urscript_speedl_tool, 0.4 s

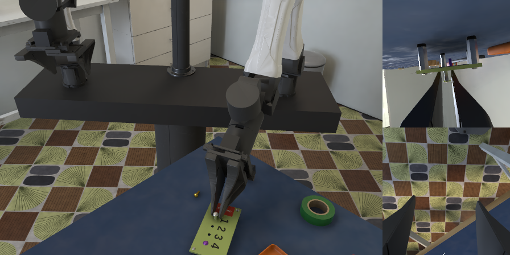R -263 328 703, 2 100 -3, 100 -2 -9, 75. L 51 485 437, -39 46 -80, 89 -3 -46, 12. Camera 525, 0 57 82, 100 0 0

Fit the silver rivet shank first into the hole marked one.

speedl(in_tool([0.000, 0.000, 0.000, 0.00, 0.00, 0.00]), a=5) # right
rq_move(0) # right
speedl(in_tool([0.003, 0.000, -0.006, 0.00, 0.04, 0.00]), a=5) # left
rq_move(225) # left
